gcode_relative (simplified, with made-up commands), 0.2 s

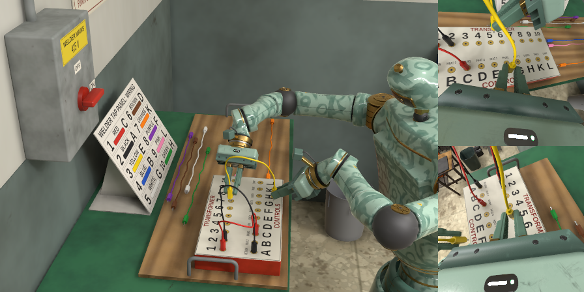R 648 -45 136, 32 65 -69, 90 -44 0, 14. L 524 -9 136, 61 -49 -62, -63 -78 0, 14. Base. Camera 945 1238 993, -18 -86 -48, -98 19 1

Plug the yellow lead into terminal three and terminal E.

T1 G91 G1 X15.2 Y35.7 Z-8.3 A-0.4 B-0.2 C0.1 S0.0
T2 G91 G1 X26.0 Y3.5 Z-9.0 A0.3 B0.0 C0.0 S0.0
